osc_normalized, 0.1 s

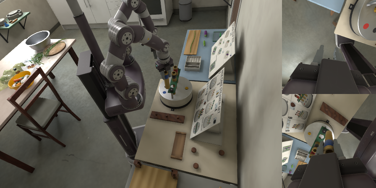R 293 -55 332, 0 -1 -100, -97 -26 1, 30. L 290 305 228, 0 0 -100, -32 -95 0, 36. Base. Camera 182 -858 1116, -6 67 -74, 97 -14 -21

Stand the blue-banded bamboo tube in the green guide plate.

[0.068, 0.063, -0.019, -0.009, -0.004, -0.003, 0.57, 0.004, 0.002, -0.002, 0.000, 0.000, 0.000, 0.24, 0.000, 0.000, 0.000]
